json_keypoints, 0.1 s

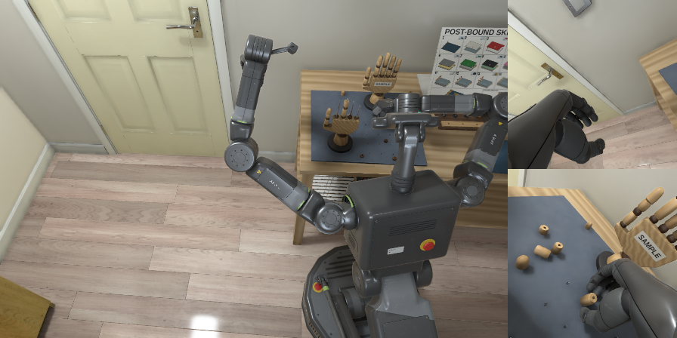R 535 -124 817, 0 0 -100, 100 3 0, 28, tips 15 25 124, 21 69 126, 4 68 125, -13 70 122, -28 72 109. L 567 353 1101, 0 0 -100, -100 0 0, 29, tips 15 -25 124, 21 -69 125, 4 -69 125, -12 -70 122, -28 -72 109. Base. Camera -347 490 1917, 56 -6 -83, -16 -99 -4
{"right": {"points": [534.9, -124.0, 936.5, 510.9, -124.8, 816.5, 559.2, -123.2, 816.5], "thumb": [15.4, 25.3, 124.4], "index": [21.3, 69.0, 125.5], "middle": [4.2, 68.4, 125.4], "ring": [-12.6, 69.7, 121.8], "little": [-27.5, 71.7, 109.1]}, "left": {"points": [567.0, 352.8, 1221.2, 542.4, 352.7, 1101.2, 591.3, 352.6, 1101.2], "thumb": [14.9, -25.0, 124.5], "index": [20.8, -69.1, 125.4], "middle": [4.3, -68.7, 125.0], "ring": [-12.4, -69.7, 121.6], "little": [-27.7, -71.7, 109.0]}, "base": [0.0, 0.0, 0.000]}

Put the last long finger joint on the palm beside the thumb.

{"right": {"points": [535.1, -124.1, 936.4, 516.7, -124.7, 816.4, 553.6, -123.5, 816.5], "thumb": [15.4, 33.3, 124.4], "index": [21.3, 65.0, 125.5], "middle": [4.2, 64.4, 125.4], "ring": [-12.6, 70.2, 121.9], "little": [-27.5, 71.5, 109.0]}, "left": {"points": [567.1, 353.0, 1220.9, 542.5, 352.8, 1100.9, 591.4, 352.7, 1100.8], "thumb": [15.0, -25.0, 124.5], "middle": [4.3, -68.6, 125.0], "ring": [-12.4, -69.7, 121.7], "little": [-27.6, -71.5, 109.0]}, "base": [0.1, 0.2, 0.000]}
